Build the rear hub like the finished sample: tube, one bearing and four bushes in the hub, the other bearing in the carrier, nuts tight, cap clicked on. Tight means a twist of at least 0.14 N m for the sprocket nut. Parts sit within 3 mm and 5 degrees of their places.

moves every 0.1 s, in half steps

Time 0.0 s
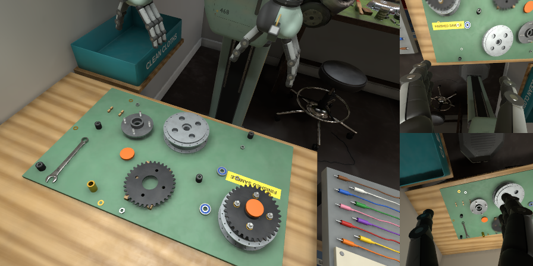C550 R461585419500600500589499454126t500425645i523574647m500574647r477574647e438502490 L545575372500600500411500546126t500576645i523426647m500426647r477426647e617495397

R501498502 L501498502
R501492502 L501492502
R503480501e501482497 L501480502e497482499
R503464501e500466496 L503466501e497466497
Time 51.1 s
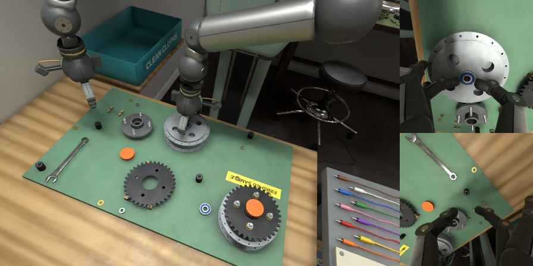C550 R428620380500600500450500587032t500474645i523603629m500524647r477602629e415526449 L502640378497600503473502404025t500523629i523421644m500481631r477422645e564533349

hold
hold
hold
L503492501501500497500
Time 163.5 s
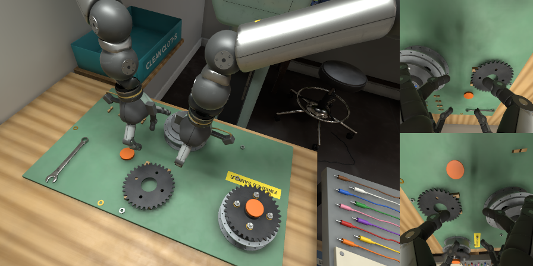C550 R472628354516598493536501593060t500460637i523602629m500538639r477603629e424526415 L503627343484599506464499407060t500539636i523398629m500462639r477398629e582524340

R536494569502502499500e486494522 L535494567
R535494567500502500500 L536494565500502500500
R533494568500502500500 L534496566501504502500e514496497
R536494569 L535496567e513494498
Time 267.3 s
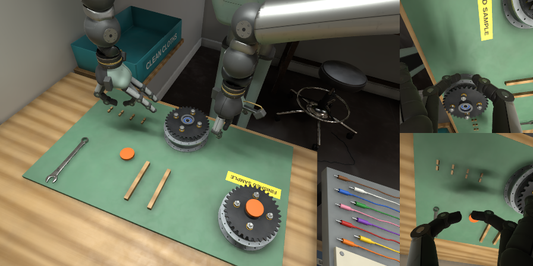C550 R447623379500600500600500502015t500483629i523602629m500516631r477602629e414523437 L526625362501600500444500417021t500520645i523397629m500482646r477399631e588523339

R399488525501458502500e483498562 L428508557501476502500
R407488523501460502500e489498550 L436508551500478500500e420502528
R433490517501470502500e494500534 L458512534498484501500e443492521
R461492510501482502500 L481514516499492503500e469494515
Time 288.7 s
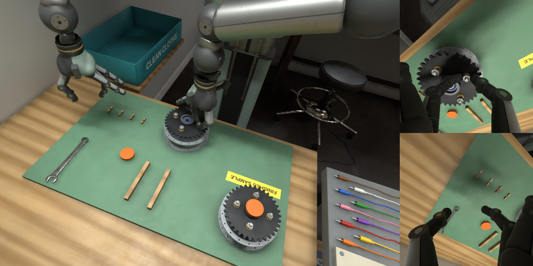C550 R425620384500600500594500533058t500461645i523603629m500537646r477601631e411523450 L512631373501600500557500418013t500517645i523398629m500486646r477398630e571527344

Lt500497499i500500501m500504499r500500499
L500500500501536502500t500494498i500504503m500509497r500504504
L501500497501590502500t500491497i500506505m500512495r500506505
L502500499501616502500i500506505r500506505e491468509
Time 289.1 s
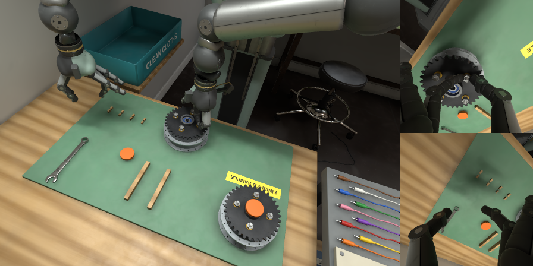C550 R425620384500600500594500533058t500461645i523603629m500537646r477601631e411523450 L512631373500600500523500403009t500514644i523402633m500488645r477402633e570526344

L503500501500620500500i500506505m500512495r500506505
L503500501500620500500i500506505r500507505
L503500501501620502500i500507505r500507505
L503500501501618502500i500507504r500506504e489466514
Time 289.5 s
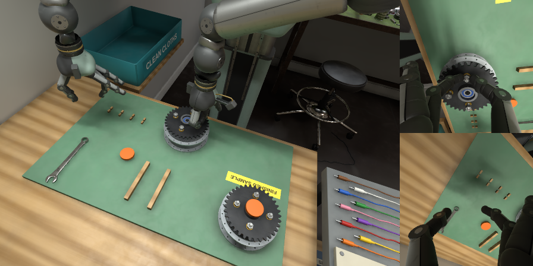C550 R425620384500600500594500533058t500461645i523603629m500537646r477601631e411523450 L512631373500600500439500421008t500514644i523409639m500488645r477410639e568519346

L503500501500618500500i500504503r500506504
L503498501500614500500i500505503
L503498501502604499500t500495498m500509496r500502501
L503496501500568500500t500498499i500501500m500503499r500499499
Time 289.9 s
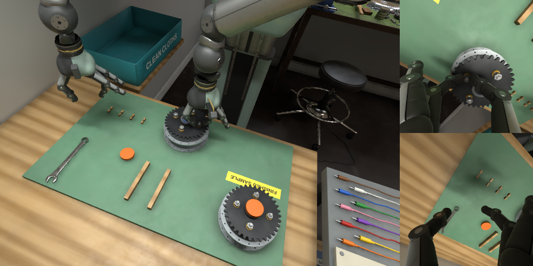C550 R425620384500600500594500533058t500461645i523603629m500537646r477601631e411523450 L512631373501600500401500488009t500515644i523415642m500488645r477415642e565512350

L503494501501522502500t500500499i500497498m500499500r500497498
L504494503501460502500t500501500e506506495
L502494504500408500500i500498499m500499500
L502496504499386498500t500502500m500499500
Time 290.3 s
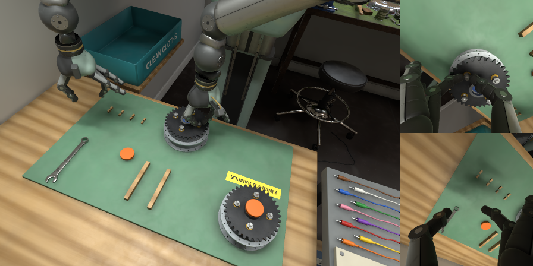C550 R425620384500600500594500533058t500461645i523603629m500537646r477601631e411523450 L512630373500600500413500451011t500516644i523412640m500487645r477412640e566513349

L501498502500380500500m500498500e512534483
L501500502500382500500t500502500i500495497m500497500r500495497
L503500501500382500500t500502501i500491493m500497501r500490493
L503500501499380498500t500502501i500492494m500497501r500491493e505530491
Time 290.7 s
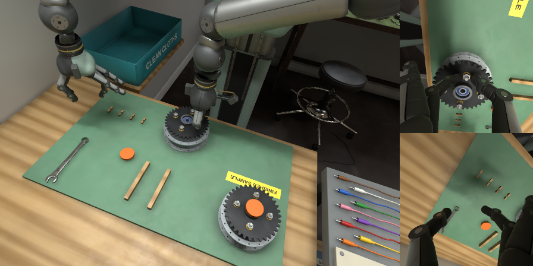C550 R425620384500600500594500533058t500461645i523603629m500537646r477601631e411523450 L512630373500600501483500402016t500518644i523406637m500484646r477405636e569520346

L502500504499384498500t500500501i500491492m500500501r500491492
L500502504498388501500t500499499m500503499
L503504501498398501500t500495498i500495496m500508497r500497497
L503504501500434500500t500498500i500494495m500502500r500494495
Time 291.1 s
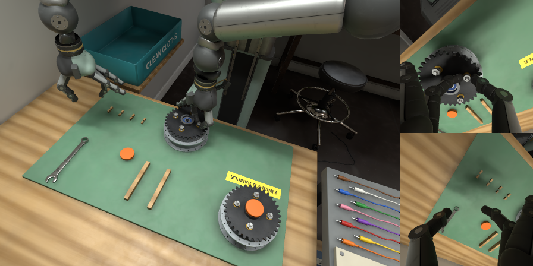C550 R425620384500600500594500533058t500461645i523603629m500537646r477601631e411523450 L512631373500600500557500418011t500516644i523402633m500487645r477403634e571527344

hold
L502500499500536500500t500497499i500499499m500505499r500497497e492486506
L502500499500590500500t500493497i500504504m500510496r500503503
L502500499500616500500i500507506m500512495r500506505
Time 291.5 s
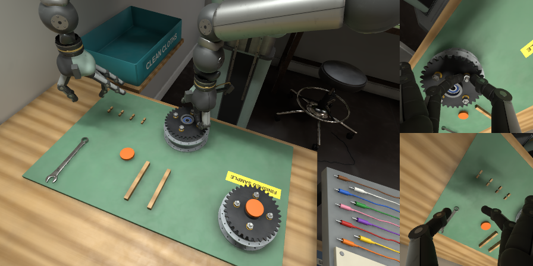C550 R425620384500600500594500533058t500461645i523603629m500537646r477601631e411523450 L512631373500600500523500403009t500515644i523401632m500488645r477401633e570525344

L503500501500618500500t500492498i500507506m500512495r500506505
L503498501501618502500t500493498i500507505r500506505e488466512
L503498501501618502500i500506504r500507505
L503500501500618500500i500504503
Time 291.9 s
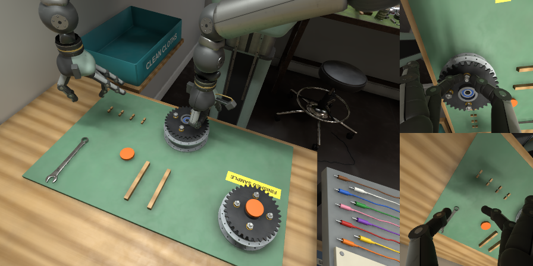C550 R425620384500600500594500533058t500461645i523603629m500537646r477601631e411523450 L512631373500600500439500421009t500515644i523410639m500488645r477410639e568518347

L503500501500616500500i500505503m500512495
L503498501501614502500e486468518
L504498500501604502500t500495498i500501501m500509497
L504496500500568500500t500498499i500497498m500503499r500498499
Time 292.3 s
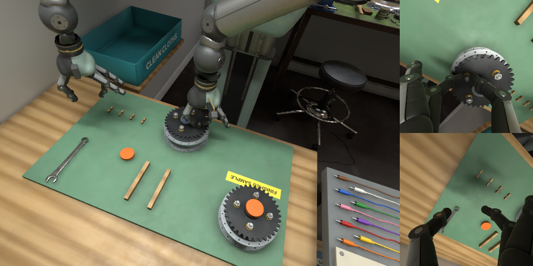C550 R425620384500600500594500533058t500461645i523603629m500537646r477601631e411523450 L512631373500600500401500487009t500515644i523412641m500489645r477414642e565511350

L503494501500524500500t500501500m500499500r500499499
L501494502500462500500
L502494504500410500500t500501500m500499500
L503498501500386500500t500502500m500498500e512532483
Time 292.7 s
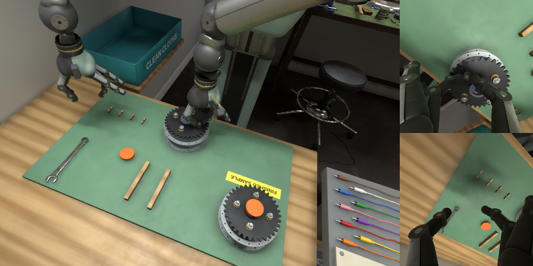C550 R425620384500600500594500533058t500461645i523603629m500537646r477601631e411523450 L512630373500600500412500452011t500516644i523411639m500488645r477413641e566513349

L503498501500388500500i500495497m500497500r500493496
L501498502500428500500t500502501i500491493m500496501r500489493
Lt500502501i500490493r500489492
Li500492494m500497501r500493494
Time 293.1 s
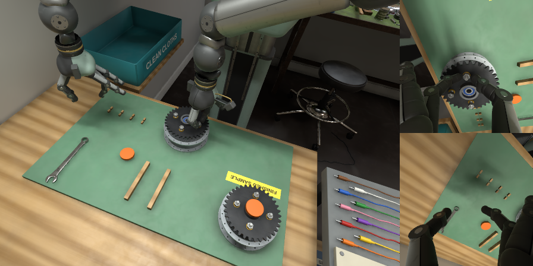C550 R425620384500600500594500533058t500461645i523603629m500537646r477601631e411523450 L512630373500600500440500420017t500518645i523401633m500484646r477403634e568517347

L504500503i500495496r500496496
L504500503500492500500t500501500r500496496
L503500501500450500500i500498498r500496497e499510498
L501500502498406501500t500501500
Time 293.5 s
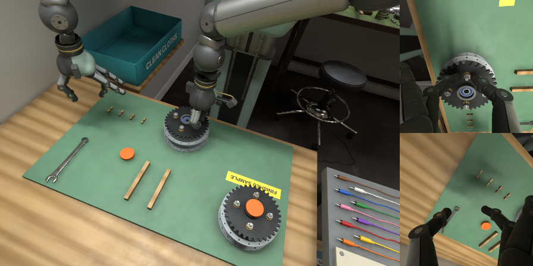C550 R425620384500600500594500533058t500461645i523603629m500537646r477601631e411523450 L512630373500600500462500407019t500519645i523398630m500483646r477403634e568518347

L501500502498388501500
L502502504500384500500t500499500m500501500r500495496
L501502502500386500500t500497499m500504499r500497497e502530495
L503504501499400498500t500494498i500501500m500508497r500501500
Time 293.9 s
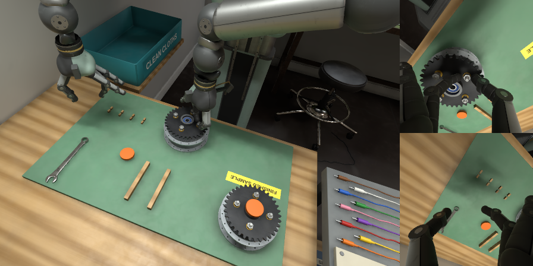C550 R425620384500600500594500533058t500461645i523603629m500537646r477601631e411523450 L511631373500600500544500410016t500518645i523400631m500485646r477399630e570525344

L503502501500434500500t500498500i500498498m500502500r500499499
L501502502t500501500
L500502500500536500500t500498499i500497497m500503499r500500501
L500502500500590500500t500494498i500501500m500508497r500506505
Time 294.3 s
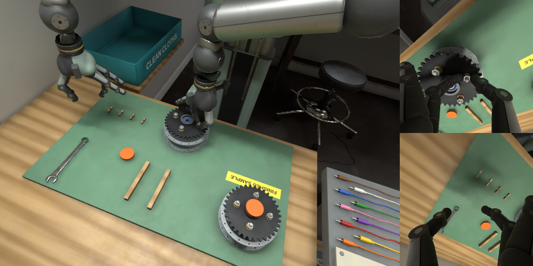C550 R425620384500600500594500533058t500461645i523603629m500537646r477601631e411523450 L512631373500600500544500410011t500516644i523402633m500487645r477398630e570527344

L502500499500616500500t500492498i500504503m500511496
L503500501500620500500i500505504r500508506e486464513
L503500501501622502500t500493498i500503502m500511496r500504503
L503500501501620502500i500502501r500502502
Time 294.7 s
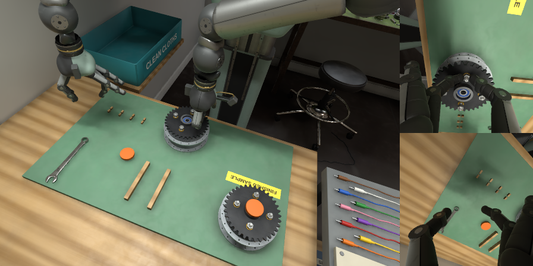C550 R425620384500600500594500533058t500461645i523603629m500537646r477601631e411523450 L512631373500600500458500409009t500514644i523409639m500488645r477411640e568520346

L503500501500620500500i500502501m500512496
L503500501500618500500i500504503e486468516
L503500501500614500500i500506503m500512495r500501500
L503500501500602500500t500495498i500504502m500509496r500501501
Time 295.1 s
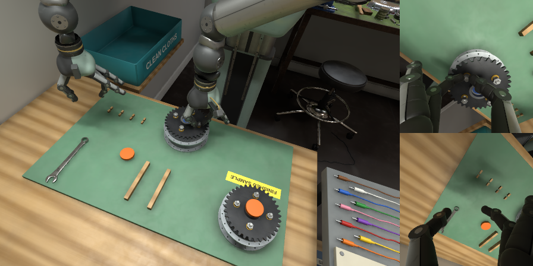C550 R425620384500600500594500533058t500461645i523603629m500537646r477601631e411523450 L512631373500600499404500472008t500514644i523415642m500488645r477411640e565513349

L503498501502568499500t500498499i500499499m500503499
L503496501502524499500t500501500i500495497m500499500r500499500
L504494503501462502500e506506495
L502494504498410501500t500501500m500499500
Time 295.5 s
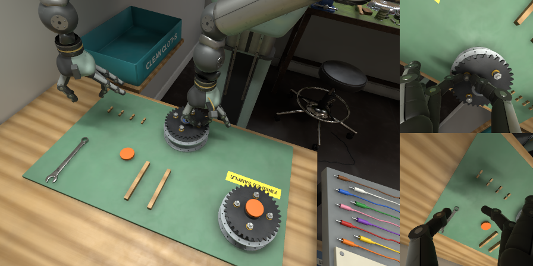C550 R425620384500600500594500533058t500461645i523603629m500537646r477601631e411523450 L512630373500600500404500471011t500515644i523411640m500487646r477412640e565511350

L502496504500386500500t500502500m500499500
L501498502500380500500m500498500e512532483
L503500501500380500500t500502500i500495497m500497500r500495497
L503500501500382500500t500502501i500491493m500497501r500492494
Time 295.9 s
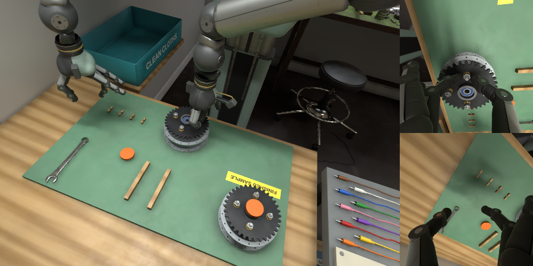C550 R425620384500600500594500533058t500461645i523603629m500537646r477601631e411523450 L512630373500600500462500407015t500517644i523407637m500485646r477410639e568518347

L501500502497382499500t500502501i500491493m500497501r500494495e505530491
L501500502497384499500t500500501i500492493m500500501r500489491
L502502504500388500500t500498500i500493494m500503499
L503504501500400500500t500495498i500497497m500509497r500498498
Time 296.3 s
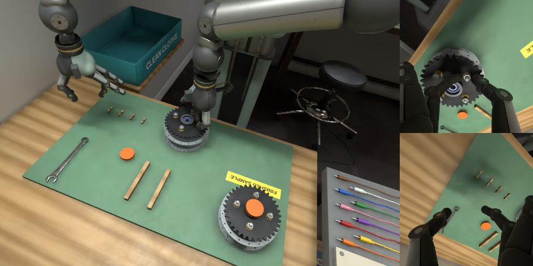C550 R425620384500600500594500533058t500461645i523603629m500537646r477601631e411523451 L511631373500600500543500410014t500517645i523401632m500485646r477399631e570525344

L503504501500430500500t500498500i500496496m500502500r500497497e499516498
L501502502500474500500t500499500i500496497m500501500r500498498
L500502500498536501500t500496499i500497497m500505499r500501501
L500502500500590500500t500493497i500502501m500510496r500505504
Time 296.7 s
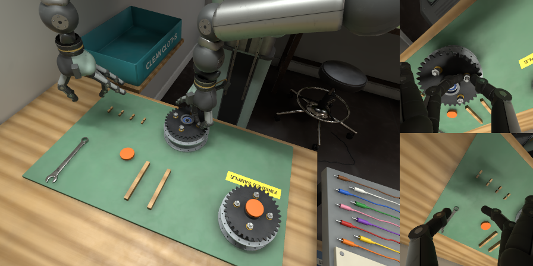C550 R425620384500600500594500533058t500461645i523603629m500537646r477601631e411523450 L512631373500600500544500410010t500515644i523400631m500488645r477400631e570526344

L503502501500614500500t500492497i500506505m500511495r500506505
L503500501501622502500i500506505m500512495r500506505
L503500501501622502500i500506505m500511496r500506505e490468512
L503500501500622500500i500507505r500507505
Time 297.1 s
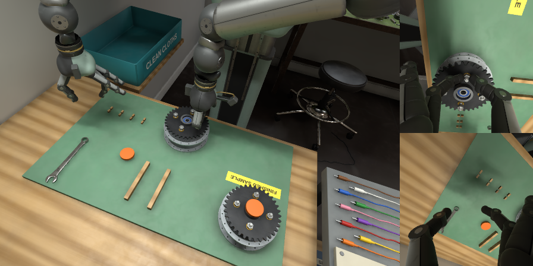C550 R425620384500600500594500533058t500461645i523603629m500537646r477601631e411523450 L512631373500600500459500409008t500514644i523407637m500489645r477407637e568520346

L503500501500620500500t500493498i500506504r500507504
L503500501502620499500i500503502r500507504e485464519
L502500499502616499500i500503502r500507504
L503500501500604500500t500495498m500509496
